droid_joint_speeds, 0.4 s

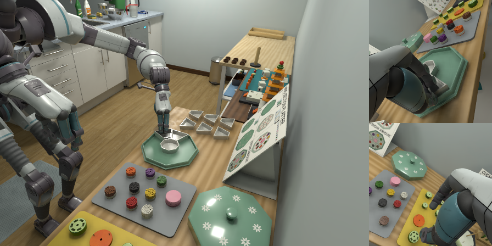R joints 102 68 -58 130 -116 86 -123, 636 -274 284, 0 0 -100, 100 0 0, 28, tips 21 25 153, 22 91 155, 9 54 93. L joints 67 62 -50 116 70 -42 -7, 667 190 42, 15 -16 -98, -61 76 -22, 0, tips 22 -48 153, 33 -66 154, 10 -65 154. Torso joints 403. Base. Camera 1072 -577 647, -31 78 -55, 92 39 5

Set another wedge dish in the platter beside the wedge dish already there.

[0.00, 0.00, 0.00, 0.00, 0.00, 0.00, 0.00, 0.77, 0.000, 0.000, 0.000, 0.000, 0.000, 0.000, 0.000, 0.000, 0.000, -0.01, 0.00, 0.00, -0.01, 0.00, 0.01, -0.01, 1.00, -0.006, 0.067, 0.027, 0.007, -0.030, 0.011, 0.008, -0.034, 0.015, 0.000, 0.000, 0.000, 0.000]
